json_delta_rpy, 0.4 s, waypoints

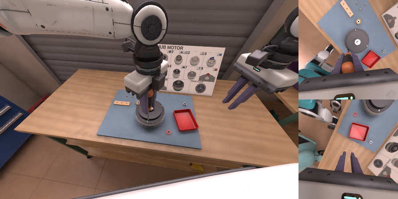R 341 -353 210, 0 1 -100, 100 7 0, 20. L 370 -40 206, 1 0 -100, 69 -73 0, 29. Base. Head -8 49. Camera 147 -11 509, 65 -9 -75, -14 -99 0

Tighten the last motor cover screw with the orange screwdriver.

{"right": {"position": {"x": 0.2, "y": 0.2, "z": 0.2}}, "left": {"position": {"x": -0.2, "y": 1.8, "z": -1.1}, "rotation": {"roll": 0.1, "pitch": 0.0, "yaw": -53.4}, "grip": 0.00}, "base": {"forward": -0.1, "left": 0.0, "turn_left": 0.0}}
